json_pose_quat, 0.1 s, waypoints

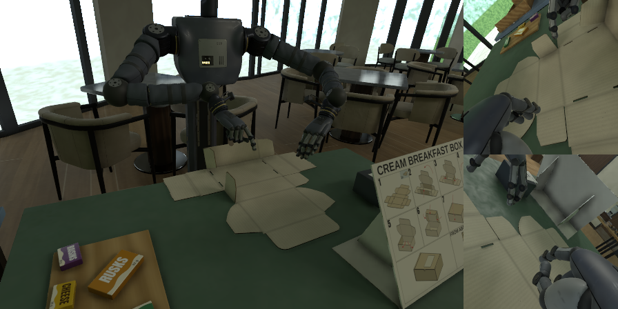R 475 -8 885, 17 4 -99, 84 53 16, 0, tips 33 78 94, 29 110 121, 5 41 64, -10 37 59, -22 37 55. L 539 250 867, 4 -8 -100, -45 89 -9, 96, tips 15 13 123, 22 -106 124, 4 -106 125, -12 -107 122, -28 -105 102. Base. Camera 1348 -348 1311, -84 31 -44, 33 94 3
{"right": {"position": [0.475, -0.008, 0.885], "rotation": [0.063, 0.484, 0.871, 0.058], "gripper": 0.000, "thumb": [0.033, 0.078, 0.094], "index": [0.029, 0.110, 0.121], "middle": [0.005, 0.041, 0.064], "ring": [-0.010, 0.037, 0.059], "little": [-0.022, 0.037, 0.055]}, "left": {"position": [0.539, 0.250, 0.867], "rotation": [0.010, -0.233, 0.971, -0.043], "gripper": 0.096, "thumb": [0.015, 0.013, 0.123], "index": [0.022, -0.106, 0.124], "middle": [0.004, -0.106, 0.125], "ring": [-0.012, -0.107, 0.122], "little": [-0.028, -0.105, 0.102]}, "base": [0.000, 0.000, 0.000]}

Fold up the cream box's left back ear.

{"right": {"position": [0.476, -0.008, 0.884], "rotation": [0.065, 0.477, 0.874, 0.057], "thumb": [0.033, 0.078, 0.095], "index": [0.029, 0.110, 0.122], "middle": [0.005, 0.041, 0.063], "ring": [-0.010, 0.038, 0.059], "little": [-0.021, 0.037, 0.055]}, "left": {"position": [0.539, 0.249, 0.866], "rotation": [0.012, -0.233, 0.972, -0.040], "gripper": 0.095, "thumb": [0.027, 0.005, 0.124], "index": [0.022, -0.110, 0.122], "middle": [0.004, -0.109, 0.125], "ring": [-0.013, -0.107, 0.122]}, "base": [0.000, 0.000, -0.001]}
